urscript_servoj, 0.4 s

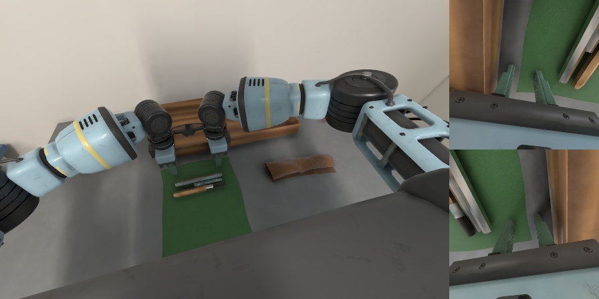R joints 106 21 -102 87 89 -77 -24, 503 -78 14, -5 1 -100, 100 0 -5, 34. L joints 92 20 -82 86 75 -91 -25, 504 72 14, -5 0 -100, -100 0 5, 34. Torso joints 452. Base. Head -14 52. Camera 160 -19 500, 60 -15 -78, -25 -97 0
servoj([1.8564, 0.3600, -1.7792, 1.5139, 1.5532, -1.3428, -0.4128]) # right
rq_move(176) # right
servoj([1.6107, 0.3469, -1.4275, 1.4954, 1.3037, -1.5929, -0.4423]) # left
rq_move(176) # left
set_torso([0.452])
set_base([0.000, 0.000, 0.0000])
set_head([-0.2504, 0.9007])

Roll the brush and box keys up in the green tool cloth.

servoj([1.8467, 0.3558, -1.7813, 1.5018, 1.5477, -1.3371, -0.4193]) # right
servoj([1.6022, 0.3451, -1.4311, 1.4876, 1.2967, -1.5847, -0.4471]) # left
